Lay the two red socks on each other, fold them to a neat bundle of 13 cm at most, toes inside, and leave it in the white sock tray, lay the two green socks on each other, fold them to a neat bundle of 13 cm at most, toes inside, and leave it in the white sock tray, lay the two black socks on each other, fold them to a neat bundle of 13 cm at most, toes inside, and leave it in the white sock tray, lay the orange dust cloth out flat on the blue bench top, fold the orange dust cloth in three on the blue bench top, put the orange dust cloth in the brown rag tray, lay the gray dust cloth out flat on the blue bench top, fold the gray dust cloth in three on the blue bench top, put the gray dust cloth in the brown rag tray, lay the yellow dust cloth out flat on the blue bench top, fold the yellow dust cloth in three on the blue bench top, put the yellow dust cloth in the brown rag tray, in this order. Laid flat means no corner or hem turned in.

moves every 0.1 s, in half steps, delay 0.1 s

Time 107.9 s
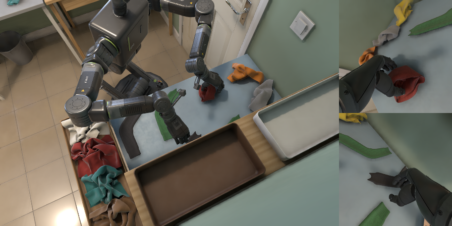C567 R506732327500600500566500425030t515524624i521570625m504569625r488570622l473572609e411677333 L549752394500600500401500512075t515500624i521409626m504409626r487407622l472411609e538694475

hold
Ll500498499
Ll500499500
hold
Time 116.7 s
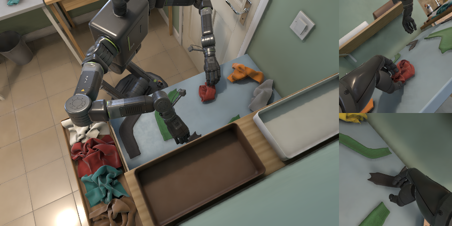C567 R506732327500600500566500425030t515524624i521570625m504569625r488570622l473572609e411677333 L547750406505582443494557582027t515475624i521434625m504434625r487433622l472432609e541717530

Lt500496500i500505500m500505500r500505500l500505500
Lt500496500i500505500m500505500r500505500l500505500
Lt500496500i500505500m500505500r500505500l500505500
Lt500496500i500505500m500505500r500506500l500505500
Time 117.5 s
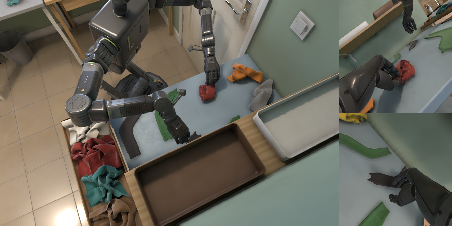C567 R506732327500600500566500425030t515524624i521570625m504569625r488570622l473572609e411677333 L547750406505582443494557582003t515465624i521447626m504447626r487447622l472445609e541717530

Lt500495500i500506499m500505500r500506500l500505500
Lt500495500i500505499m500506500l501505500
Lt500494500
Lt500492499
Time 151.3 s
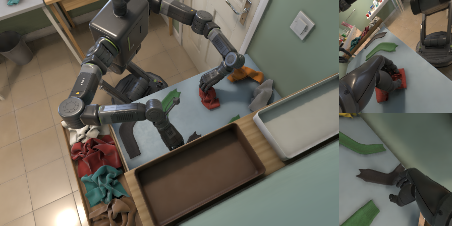C567 R499732317500600500566500425030t515524624i521570625m504569625r488570622l473572609e403681332 L544749400500600500596500528017t515469624i521438626m504437625r488436621l472436610e537708472

Li500505500m500505500r500504500l500506500
Lt500496500i500506500m500505500r500504500l500506500
Lt500496500i500506500m500505500r500504500l500506500
Lt500496500i500506500m500505500r500504500l500506500
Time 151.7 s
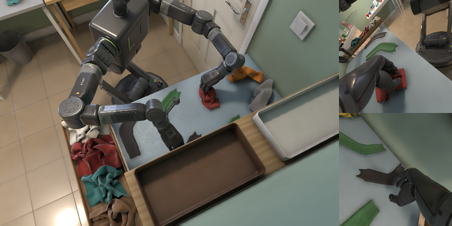C567 R499732317500600500566500425030t515524624i521570625m504569625r488570622l473572609e403681332 L544749400500600500596500528008t515466624i521443626m504443625r488440621l472442610e537708472

Lt500496500i500506499m500505500r500504500l500506500
Lt500496500i500506499m500505500r500504500l500505499
Lt500495500i500506499m500505500r500504500
Lt500494500m500505500r500504500
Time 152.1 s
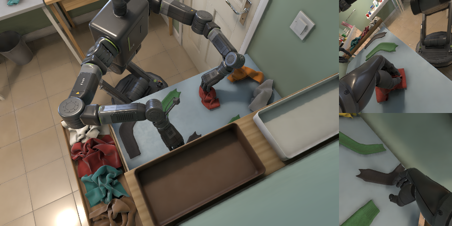C567 R499732317500600500566500425030t515524624i521570625m504569625r488570622l473572609e403681332 L544749400500600500596500528000t515463625i521448626m504449626r488446621l472450609e537708472

Li499503499m500502499r500505500
Lt501485495i499509497m501505497r500506500
Lt503473489i498515494m501508496
Lt504466483i497520491m501510494
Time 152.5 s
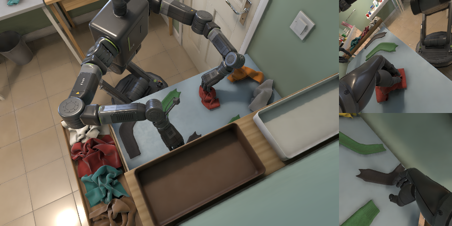C567 R499732317500600500566500425030t515524624i521570625m504569625r488570622l473572609e403681332 L544749400500600500596500528000t515462626i522449626m504450626r488452622l472451609e537708472

Lm501510495
Lt504467484m501510495
hold
hold
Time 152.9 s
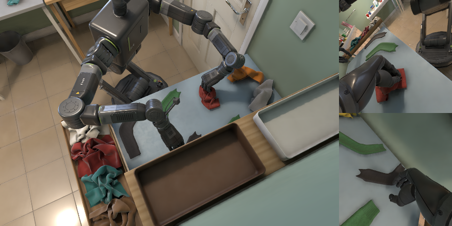C567 R499732317500600500566500425030t515524624i521570625m504569625r488570622l473572609e403681332 L544749400500600500596500528000t514460625i523450626m503451626r488453621l472451609e537708472

hold
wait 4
L500490500500496500500
L500480496500490500500
L499468490498484500500
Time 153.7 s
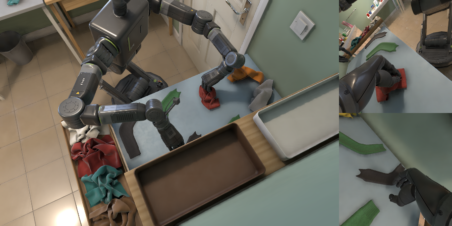C567 R499732317500600500566500425030t515524624i521570625m504569625r488570622l473572609e403681332 L544748400500600501595500530000t514460625i523450625m502451626r488453621l472451609e537708472

L499462488498480500500
L499460488500476500500e505478507
L501464490500474500500
L501470490500474500500
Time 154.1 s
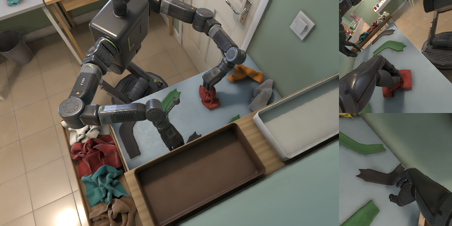C567 R499732317500600500566500425030t515524624i521570625m504569625r488570622l473572609e403681332 L544741397500600500590500543000t514460625i523450625m502451626r488453621l472451609e537705473

L499478490498474500500
L499482490498472500500
L501486492500472500500
L501486492500472500500
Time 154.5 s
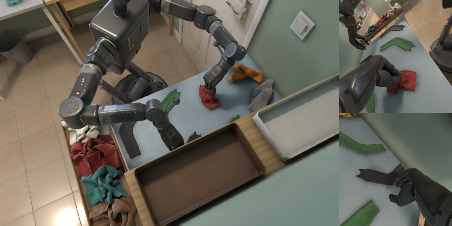C567 R499732317500600500566500425030t515524624i521570625m504569625r488570622l473572609e403681332 L544737395500600500581500559000t514460625i523451625m502451626r488453621l472451609e539703476

L499486492500470500500
L499486492498470500500
L499488494498470500500
L501488494498468500500
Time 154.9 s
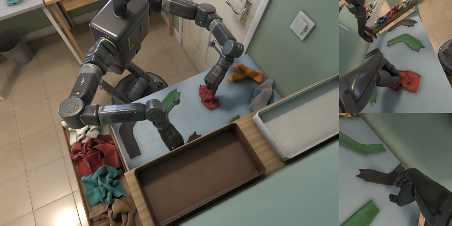C567 R499732317500600500566500425030t515524624i521570625m504569625r488570622l473572609e403681332 L544735392500600500567500574000t514460625i523451625m502451626r488453621l472451609e540703479

L501488494500468500500e506488517
L499488492500468500500
L499490492500468500500
L499492494498466500500
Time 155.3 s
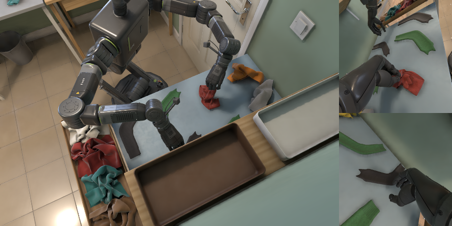C567 R499732317500600500566500425030t515524624i521570625m504569625r488570622l473572609e403681332 L545733390500600500547500589000t514460625i523451625m502451626r488453621l472451609e542701484

L501490494498466500500
L501490494500464500500
L501492494500464500500m503511494
L498492496500464500500
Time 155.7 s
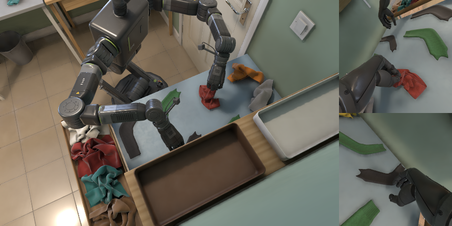C567 R499732317500600500566500425030t515524624i521570625m504569625r488570622l473572609e403681332 L545732388500600500524500597000t514459625i523451625m504450626r488453621l472451609e543699487

L500492496498464500500
L500494496498464500500e501478506
L500494496500462500500
L498494496500460500500
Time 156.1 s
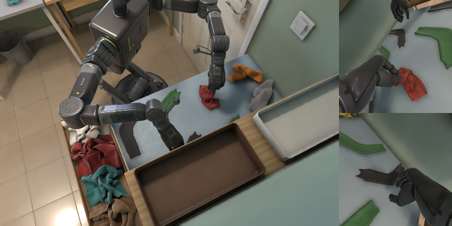C567 R499732317500600500566500425030t515524624i521570625m504569625r488570622l473572609e403681332 L545731387500600500499500600000t516459625i523451625m508449627r488453621l472451609e543695488

L498496496500460500500
L500496498500462500500
L500496500500466500500
L498496500500474500500
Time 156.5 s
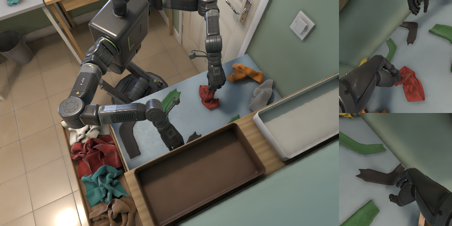C567 R499732317500600500566500425030t515524624i521570625m504569625r488570622l473572609e403681332 L545731386500600500475500597000t516459625i523451625m508449627r488453621l472451609e543693488

L498496500500480498500
L500498502
L500498504500496500500
hold
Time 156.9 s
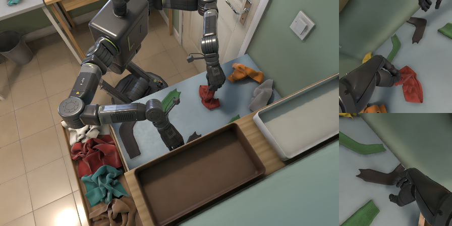C567 R499732317500600500566500425030t515524624i521570625m504569625r488570622l473572609e403681332 L545731386501600500464500593000t516459625i523451625m508449627r488453621l472451609e543691487

hold
hold
L498498502500490500500
L498498502500480500500
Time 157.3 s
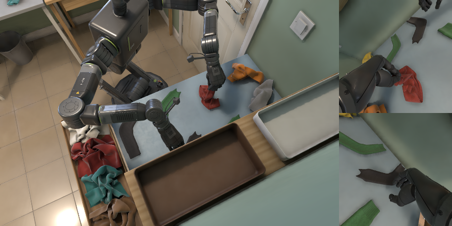C567 R499732317500600500566500425030t515524624i521570625m504569625r488570622l473572609e403681332 L545731386500600500464500593000t516459625i523451625m508449627r488453621l472451609e543691487

L498498502500468500500
L498498502500462500500
L498496502498460500500e494482485
L498496502498462500500
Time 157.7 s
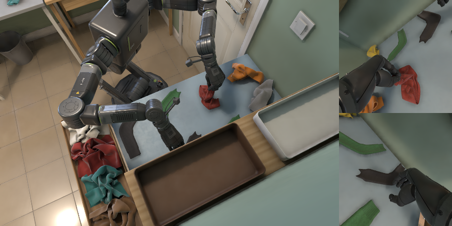C567 R499732317500600500566500425030t515524624i521570625m504569625r488570622l473572609e403681332 L545731386500600500444500583000t516459625i523451625m508449627r488453621l472451609e542690485

L500498504500464498500
L498498504500466498500
L496500504500466500500
L497500506500468500500
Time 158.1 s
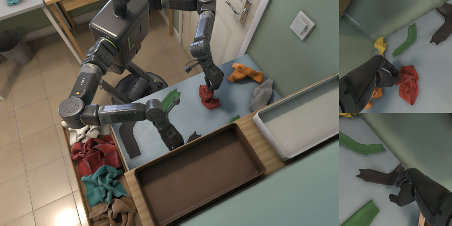C567 R499732317500600500566500425030t515524624i521570625m504569625r488570622l473572609e403681332 L545731386501600500426501567000t516459625i523451625m508449628r488453621l472451609e541687482

L498498504500472500500
L497498506500474500500
L497498506500476500500
L497500506502478500500
